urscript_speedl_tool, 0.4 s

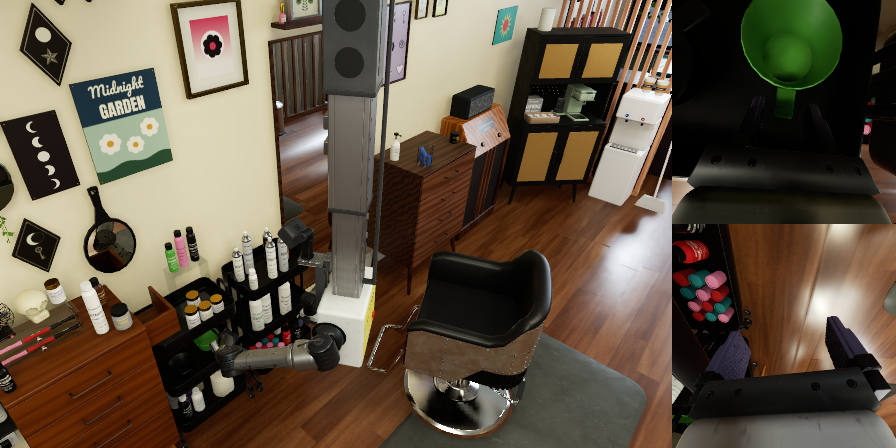R -119 1709 1654, 0 100 0, 88 0 -47, 94. L -563 1703 1522, -48 75 45, 69 0 72, 46. Base. Camera 2163, 0 55 84, 100 -1 0

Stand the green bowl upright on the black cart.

speedl(in_tool([0.000, 0.000, 0.000, 0.00, 0.00, 0.00]), a=5) # right
rq_move(0) # right
speedl(in_tool([-0.040, 0.000, -0.125, -0.01, 0.59, -0.01]), a=5) # left
rq_move(130) # left
set_base([0.000, 0.000, 0.000])
